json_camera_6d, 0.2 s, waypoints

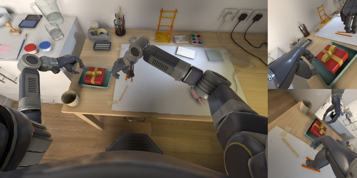R -59 -71 689, 15 42 89, -98 -7 20, 46, tips 15 18 124, 24 80 126, 6 79 125, -10 40 66, -21 39 60. L -318 -114 715, 26 40 88, -45 86 -26, 24, tips 15 -27 125, 24 -66 126, 6 -65 125, -10 -40 66, -21 -39 59. Camera 653, 0 -46 -89
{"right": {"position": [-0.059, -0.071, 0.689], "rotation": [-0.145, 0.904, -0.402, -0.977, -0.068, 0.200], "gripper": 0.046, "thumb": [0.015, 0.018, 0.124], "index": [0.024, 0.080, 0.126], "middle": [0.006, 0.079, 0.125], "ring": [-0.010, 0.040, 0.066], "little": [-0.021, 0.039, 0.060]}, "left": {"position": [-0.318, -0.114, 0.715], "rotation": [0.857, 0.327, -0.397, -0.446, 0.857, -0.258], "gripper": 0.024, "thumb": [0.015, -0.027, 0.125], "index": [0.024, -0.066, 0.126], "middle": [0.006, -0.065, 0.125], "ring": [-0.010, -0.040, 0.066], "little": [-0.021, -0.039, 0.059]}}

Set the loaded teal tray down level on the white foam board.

{"right": {"position": [-0.069, -0.075, 0.691], "rotation": [-0.140, 0.915, -0.379, -0.986, -0.094, 0.140], "gripper": 0.028, "thumb": [0.015, 0.027, 0.124], "index": [0.024, 0.068, 0.125], "middle": [0.006, 0.067, 0.125], "ring": [-0.010, 0.041, 0.066], "little": [-0.021, 0.039, 0.060]}, "left": {"position": [-0.322, -0.114, 0.715], "rotation": [0.779, 0.464, -0.421, -0.572, 0.802, -0.174], "gripper": 0.018, "thumb": [0.015, -0.031, 0.124], "index": [0.023, -0.064, 0.125], "middle": [0.006, -0.063, 0.125], "ring": [-0.010, -0.040, 0.066], "little": [-0.021, -0.039, 0.059]}}
